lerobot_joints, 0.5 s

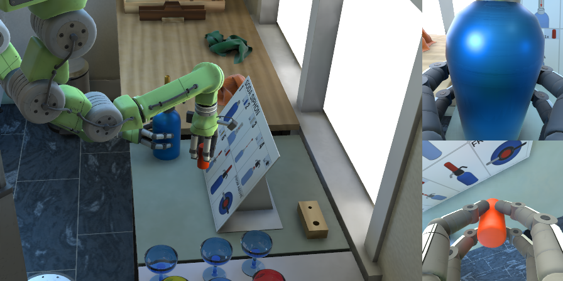R joints 16 -26 68 60 134 128 -88, 439 -299 934, 0 -1 -100, -89 -45 0, 5, tips 19 -11 145, 18 11 145, -18 11 145, -18 -11 145. L joints -15 7 2 39 -51 50 104, 550 -38 827, 76 -64 -9, -64 -77 0, 82, tips 18 50 147, 18 -47 147, -18 -49 146, -18 50 146. Torso joints 821. Base. Camera -605 -1239 1997, 61 53 -58, 69 -73 5
{"right_j1.pos": 15.5, "right_j2.pos": -26.3, "right_j3.pos": 68.3, "right_j4.pos": 60.5, "right_j5.pos": 134.0, "right_j6.pos": 127.9, "right_j7.pos": -88.1, "right_grip.pos": 4, "right_thumb_x.pos": 19.0, "right_thumb_y.pos": -10.8, "right_thumb_z.pos": 145.0, "right_index_x.pos": 18.4, "right_index_y.pos": 10.7, "right_index_z.pos": 144.6, "right_middle_x.pos": -18.4, "right_middle_y.pos": 11.0, "right_middle_z.pos": 144.6, "right_ring_x.pos": -18.4, "right_ring_y.pos": -11.1, "right_ring_z.pos": 144.9, "left_j1.pos": -15.0, "left_j2.pos": 6.9, "left_j3.pos": 2.5, "left_j4.pos": 38.9, "left_j5.pos": -51.0, "left_j6.pos": 50.1, "left_j7.pos": 104.4, "left_grip.pos": 65, "left_thumb_x.pos": 18.4, "left_thumb_y.pos": 50.2, "left_thumb_z.pos": 146.8, "left_index_x.pos": 18.4, "left_index_y.pos": -47.4, "left_index_z.pos": 146.9, "left_middle_x.pos": -18.4, "left_middle_y.pos": -49.0, "left_middle_z.pos": 146.5, "left_ring_x.pos": -18.4, "left_ring_y.pos": 49.6, "left_ring_z.pos": 146.2, "t1.pos": 820.8, "forward.pos": 0.0, "left.pos": 0.0, "turn_left.pos": 0.0}

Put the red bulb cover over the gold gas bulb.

{"right_j1.pos": 1.1, "right_j2.pos": -21.0, "right_j3.pos": 81.0, "right_j4.pos": 48.2, "right_j5.pos": 127.2, "right_j6.pos": 138.5, "right_j7.pos": -102.3, "right_grip.pos": 0, "right_thumb_x.pos": 18.3, "right_thumb_y.pos": -3.1, "right_thumb_z.pos": 141.3, "right_index_x.pos": 18.4, "right_index_y.pos": -0.9, "right_index_z.pos": 139.8, "right_middle_x.pos": -18.4, "right_middle_y.pos": -0.2, "right_middle_z.pos": 140.0, "right_ring_x.pos": -18.4, "right_ring_y.pos": 1.1, "right_ring_z.pos": 139.3, "left_j1.pos": -15.0, "left_j2.pos": 6.8, "left_j3.pos": 1.8, "left_j4.pos": 40.3, "left_j5.pos": -51.3, "left_j6.pos": 49.6, "left_j7.pos": 105.2, "left_grip.pos": 53, "left_thumb_x.pos": 18.4, "left_thumb_y.pos": 30.4, "left_thumb_z.pos": 146.1, "left_index_x.pos": 19.4, "left_index_y.pos": -13.4, "left_index_z.pos": 140.9, "left_middle_x.pos": -17.4, "left_middle_y.pos": -13.1, "left_middle_z.pos": 141.4, "left_ring_x.pos": -17.4, "left_ring_y.pos": 12.6, "left_ring_z.pos": 140.2, "t1.pos": 820.0, "forward.pos": -0.1, "left.pos": 0.2, "turn_left.pos": 0.0}
